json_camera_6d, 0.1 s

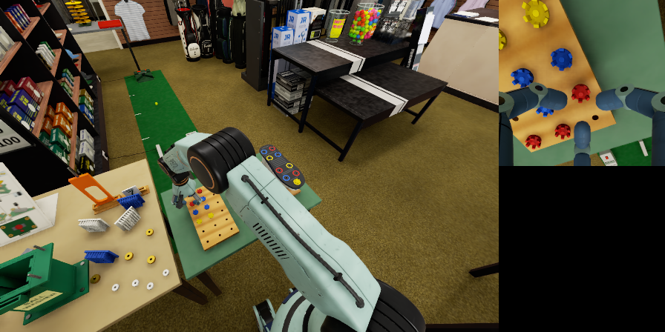R -261 154 826, 0 66 75, -90 -33 29, 34, tips 0 -25 133, 21 12 132, -21 13 133. Base. Camera 773, 0 -66 -76
{"arm": {"position": [-0.261, 0.154, 0.826], "rotation": [-0.436, 0.677, -0.593, -0.900, -0.327, 0.288], "gripper": 0.034, "thumb": [0.000, -0.025, 0.133], "index": [0.021, 0.012, 0.132], "middle": [-0.021, 0.013, 0.133]}, "base": [0.000, 0.000, 0.000]}

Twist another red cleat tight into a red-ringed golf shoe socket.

{"arm": {"position": [-0.261, 0.159, 0.832], "rotation": [-0.438, 0.677, -0.592, -0.899, -0.328, 0.289], "gripper": 0.034, "thumb": [0.000, -0.025, 0.133], "index": [0.022, 0.011, 0.132], "middle": [-0.021, 0.013, 0.133]}, "base": [0.000, 0.000, 0.000]}
